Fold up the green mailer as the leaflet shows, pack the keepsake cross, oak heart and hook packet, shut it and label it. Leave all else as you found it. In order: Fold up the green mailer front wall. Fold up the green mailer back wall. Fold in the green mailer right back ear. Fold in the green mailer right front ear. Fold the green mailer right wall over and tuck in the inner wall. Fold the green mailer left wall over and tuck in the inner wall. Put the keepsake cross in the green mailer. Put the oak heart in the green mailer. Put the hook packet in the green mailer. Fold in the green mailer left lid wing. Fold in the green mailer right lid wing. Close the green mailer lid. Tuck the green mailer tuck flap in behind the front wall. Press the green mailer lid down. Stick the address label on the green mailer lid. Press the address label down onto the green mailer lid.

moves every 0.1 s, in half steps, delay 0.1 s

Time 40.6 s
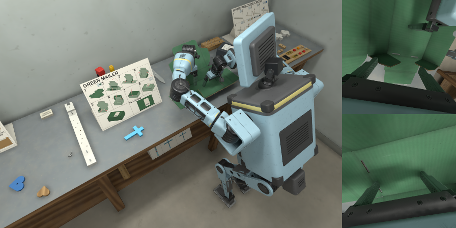C551 R565760537488598518418500443110e645705550 L526739519509599486555483418110e505693453

L522520465
L520528466494502496494
L514536472503504501500
L508544480511506507481
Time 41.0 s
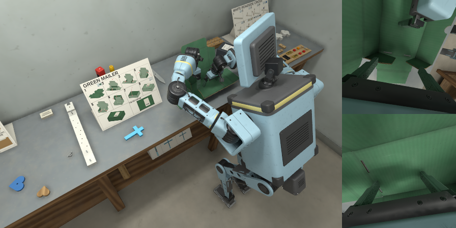C551 R565760537487597519418500443110e645705550 L531739512508599487554485417103e501693448

L501544489515508507500
L501548496516508509487
L500554500511506507500
L500552500503506503491
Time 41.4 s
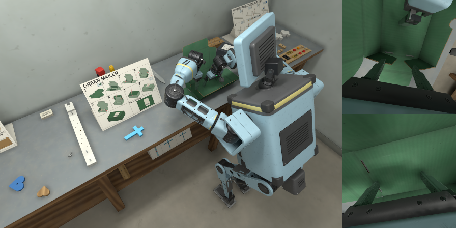C551 R565760537488597518418500443110e645705550 L530740512501600500551500414073e498693443

L499552503
L496548508
hold
hold
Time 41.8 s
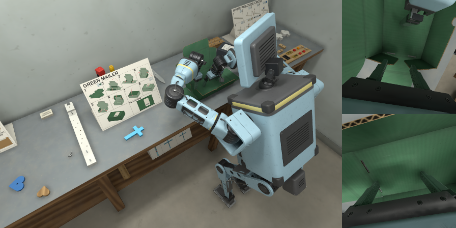C551 R565760537487597519418500443110e645705550 L530741512499600502549503413061e498694442

hold
L497550503494502496490
L499552503492502496477
L497548503
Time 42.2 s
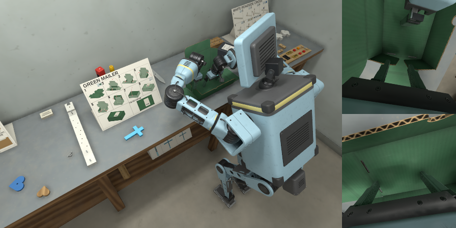C551 R565760537487597519418500443110e645705550 L530743512498600503549503413039e497694442

L496542506494500496491
L496546506
L494540506
hold
